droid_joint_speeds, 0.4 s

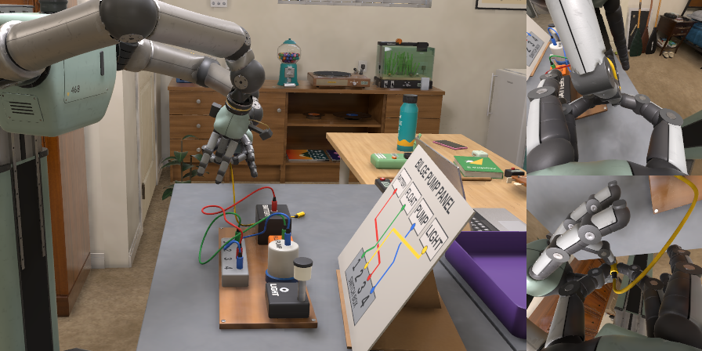R joints 110 13 -109 91 -58 42 -96, 458 56 177, -36 30 -88, -1 -95 -32, 6, tips 0 -13 144, 23 81 144, 0 10 146, -23 80 144. L joints 56 64 -71 117 -32 27 145, 456 58 162, 0 -93 -36, -100 0 -1, 8, tips 0 15 129, 23 -80 145, 0 -11 131, -23 -82 144. Torso joints 694. Base. Camera 953 -1317 551, -26 92 -28, 96 28 3

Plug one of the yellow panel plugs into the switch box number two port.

[0.00, 0.00, 0.00, 0.00, 0.00, 0.00, 0.00, 1.00, 0.000, 0.000, 0.000, 0.000, -0.005, 0.001, 0.000, 0.000, 0.000, 0.000, 0.000, 0.000, -0.01, 0.06, 0.01, -0.02, -0.01, 0.07, -0.03, 0.84, 0.000, 0.020, 0.001, 0.000, -0.018, -0.010, 0.000, -0.022, -0.001, 0.000, -0.016, -0.009, 0.000, 0.000, 0.000, 0.000]
